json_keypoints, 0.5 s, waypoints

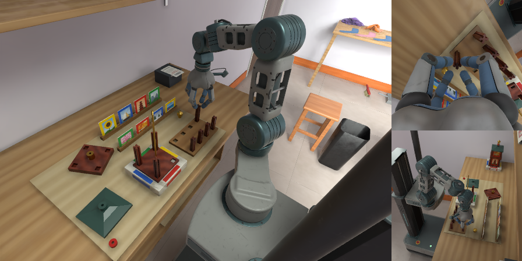R 434 -243 124, 0 0 -100, -6 100 0, 30, tips 0 -24 158, 25 0 157, 0 24 157, -25 0 157. Base. Camera 31 381 655, 40 -61 -68, -80 -60 8
{"arm": {"points": [433.7, -242.7, 244.5, 435.3, -267.4, 124.5, 432.3, -217.9, 124.5], "thumb": [0.0, -24.3, 157.6], "index": [24.6, 0.0, 157.2], "middle": [0.0, 24.3, 157.3], "ring": [-24.8, 0.0, 157.5]}, "base": [0.0, 0.0, 0.000]}

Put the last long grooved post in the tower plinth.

{"arm": {"points": [433.5, -242.5, 227.4, 435.0, -267.3, 107.4, 432.0, -217.6, 107.4], "thumb": [0.0, -24.2, 157.6], "index": [24.3, 0.0, 157.2], "middle": [0.0, 24.4, 157.3], "ring": [-24.7, 0.0, 157.5]}}
